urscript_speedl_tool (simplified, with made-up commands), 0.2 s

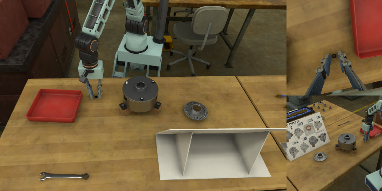R -193 692 647, 0 100 0, -100 0 -7, 24. Base. Camera 1583, 4 73 69, 100 -6 0

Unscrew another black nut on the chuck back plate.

speedl(in_tool([0.000, 0.000, 0.000, 0.00, 0.00, 0.00]), a=5)
rq_move(210)
set_base([0.000, 0.000, 0.00])
